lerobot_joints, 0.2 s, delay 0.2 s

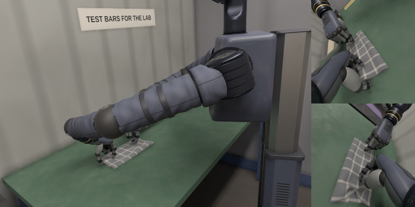R joints 58 44 -81 106 60 -47 8, 493 -84 34, 0 0 -100, 56 83 0, 0, tips 15 42 124, 17 54 126, 6 44 68, -10 41 60, -21 40 54. L joints 72 17 -93 51 122 -71 -94, 567 62 15, -1 -2 -100, 43 90 -2, 29, tips 15 -16 124, 15 -77 125, 6 -43 74, -10 -40 66, -22 -39 59. Torso joints 725. Base. Camera 83 809 530, 29 -90 -31, -96 -28 -9
{"right_j1.pos": 57.7, "right_j2.pos": 43.9, "right_j3.pos": -80.5, "right_j4.pos": 105.7, "right_j5.pos": 59.6, "right_j6.pos": -46.8, "right_j7.pos": 7.8, "right_grip.pos": 0, "right_thumb_x.pos": 14.8, "right_thumb_y.pos": 42.3, "right_thumb_z.pos": 123.7, "right_index_x.pos": 17.1, "right_index_y.pos": 53.7, "right_index_z.pos": 125.7, "right_middle_x.pos": 6.1, "right_middle_y.pos": 43.5, "right_middle_z.pos": 68.4, "right_ring_x.pos": -9.6, "right_ring_y.pos": 41.1, "right_ring_z.pos": 60.3, "right_little_x.pos": -21.4, "right_little_y.pos": 40.4, "right_little_z.pos": 54.4, "left_j1.pos": 71.9, "left_j2.pos": 17.5, "left_j3.pos": -93.2, "left_j4.pos": 50.6, "left_j5.pos": 121.9, "left_j6.pos": -70.6, "left_j7.pos": -93.8, "left_grip.pos": 31, "left_thumb_x.pos": 15.4, "left_thumb_y.pos": -15.8, "left_thumb_z.pos": 124.4, "left_index_x.pos": 15.3, "left_index_y.pos": -77.2, "left_index_z.pos": 125.2, "left_middle_x.pos": 6.4, "left_middle_y.pos": -43.4, "left_middle_z.pos": 74.1, "left_ring_x.pos": -9.8, "left_ring_y.pos": -40.4, "left_ring_z.pos": 66.3, "left_little_x.pos": -21.7, "left_little_y.pos": -39.5, "left_little_z.pos": 59.5, "t1.pos": 724.8, "forward.pos": 0.0, "left.pos": 0.0, "turn_left.pos": 0.0}

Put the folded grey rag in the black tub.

{"right_j1.pos": 57.6, "right_j2.pos": 43.9, "right_j3.pos": -80.5, "right_j4.pos": 105.5, "right_j5.pos": 59.8, "right_j6.pos": -46.7, "right_j7.pos": 7.6, "right_grip.pos": 0, "right_thumb_x.pos": 15.3, "right_thumb_y.pos": 46.2, "right_thumb_z.pos": 122.7, "right_index_x.pos": 17.3, "right_index_y.pos": 49.3, "right_index_z.pos": 124.0, "right_middle_x.pos": 6.1, "right_middle_y.pos": 43.5, "right_middle_z.pos": 68.7, "right_ring_x.pos": -9.7, "right_ring_y.pos": 41.0, "right_ring_z.pos": 60.9, "right_little_x.pos": -21.1, "right_little_y.pos": 40.4, "right_little_z.pos": 54.3, "left_j1.pos": 71.5, "left_j2.pos": 17.0, "left_j3.pos": -93.2, "left_j4.pos": 49.7, "left_j5.pos": 121.9, "left_j6.pos": -70.6, "left_j7.pos": -94.3, "left_grip.pos": 12, "left_thumb_x.pos": 15.3, "left_thumb_y.pos": -21.3, "left_thumb_z.pos": 124.4, "left_index_x.pos": 15.3, "left_index_y.pos": -73.2, "left_index_z.pos": 125.2, "left_middle_x.pos": 6.3, "left_middle_y.pos": -43.6, "left_middle_z.pos": 73.4, "left_ring_x.pos": -9.8, "left_ring_y.pos": -40.4, "left_ring_z.pos": 66.3, "left_little_x.pos": -21.5, "left_little_y.pos": -39.5, "left_little_z.pos": 59.6, "t1.pos": 724.4, "forward.pos": 0.2, "left.pos": 0.0, "turn_left.pos": 0.0}
